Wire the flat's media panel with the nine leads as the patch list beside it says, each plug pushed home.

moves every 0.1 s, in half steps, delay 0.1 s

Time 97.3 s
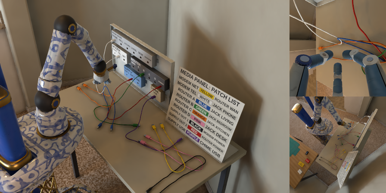C537 R437774649493578562507562422023t500481647i517510646m483510647e414653577

R406556559510450503500
R407556557511452502500
R409556553511456502500
R418556550511462502500
R435556541509470501500
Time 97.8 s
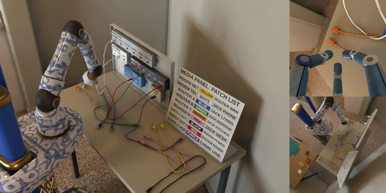C537 R411789664465573558538568437023t500481647i517510646m483510647e418667595

R458556529503480502500
R477554519499490502500
R491532508
R497510501
R500500500
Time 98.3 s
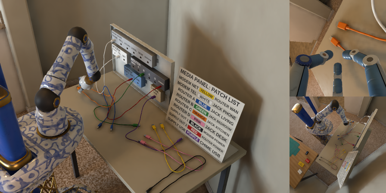C537 R403801670457572554545569444023t500481647i517510646m483510647e420680606

hold
R498502503
R488510521500498500500
R479520541500494500500
R479530541
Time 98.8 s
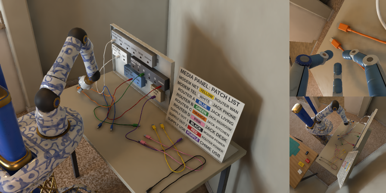C537 R401803673456572554545569444023t500481647i517510646m483510647e419682607

R483534529500498500500
R491530516
R496524507
R499512502
hold
